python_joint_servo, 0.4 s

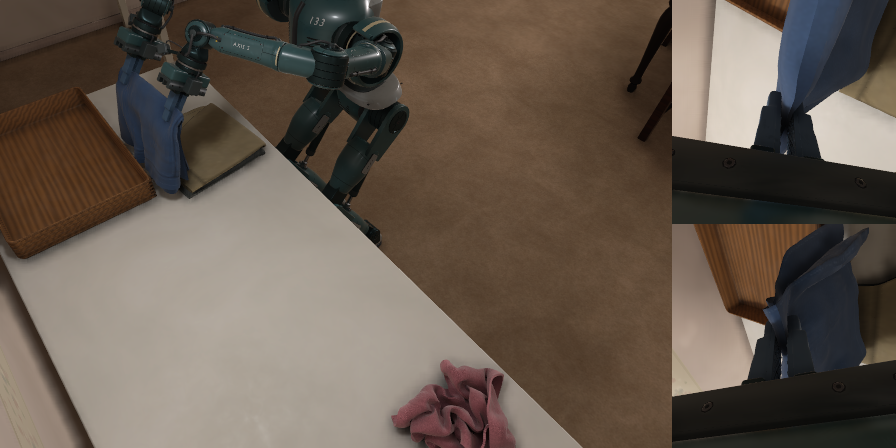R joints 124 20 -113 79 -86 62 -37, 625 -74 1032, 61 8 -79, -78 -10 -62, 8. L joints 118 26 -102 86 80 -77 -21, 605 115 1026, 61 7 -79, -78 -10 -61, 8. Torso joints 262. Base. Camera 948 1175 1886, -41 -49 -77, -79 62 2
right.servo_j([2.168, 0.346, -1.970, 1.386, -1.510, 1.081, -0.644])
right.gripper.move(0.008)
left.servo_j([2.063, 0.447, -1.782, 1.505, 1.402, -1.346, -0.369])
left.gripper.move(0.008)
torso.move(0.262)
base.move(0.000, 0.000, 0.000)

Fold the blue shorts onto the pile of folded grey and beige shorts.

right.servo_j([2.177, 0.391, -2.014, 1.536, -1.631, 1.014, -0.490])
right.gripper.move(0.004)
left.servo_j([2.048, 0.482, -1.809, 1.633, 1.307, -1.321, -0.256])
left.gripper.move(0.005)
